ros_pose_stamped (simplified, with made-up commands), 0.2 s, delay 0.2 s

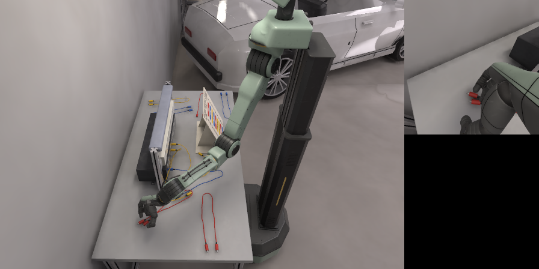R 566 472 885, 22 50 -84, 65 -71 -25, 38, tips 19 17 138, 20 96 140, 7 52 89, -14 49 80. Base. Camera 241 1040 1977, 7 -73 -68, -100 -9 -1
pose: {position: {x: 0.5657, y: 0.4717, z: 0.8852}, orientation: {x: -0.904, y: -0.316, z: -0.196, w: 0.209}}
gripper: {position: 0.0383}
thumb: {thumb_x: 0.0194, thumb_y: 0.0168, thumb_z: 0.1383}
index: {index_x: 0.0196, index_y: 0.0962, index_z: 0.1398}
middle: {middle_x: 0.0074, middle_y: 0.0520, middle_z: 0.0892}
ring: {ring_x: -0.0136, ring_y: 0.0485, ring_z: 0.0796}
base: {forward: 0.0000, left: 0.0000, turn_left: 0.000}

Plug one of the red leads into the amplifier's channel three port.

pose: {position: {x: 0.5764, y: 0.4954, z: 0.8552}, orientation: {x: -0.907, y: -0.309, z: -0.197, w: 0.208}}
gripper: {position: 0.0382}
thumb: {thumb_x: 0.0185, thumb_y: 0.0170, thumb_z: 0.1388}
index: {index_x: 0.0192, index_y: 0.0961, index_z: 0.1398}
middle: {middle_x: 0.0074, middle_y: 0.0520, middle_z: 0.0893}
ring: {ring_x: -0.0137, ring_y: 0.0485, ring_z: 0.0797}
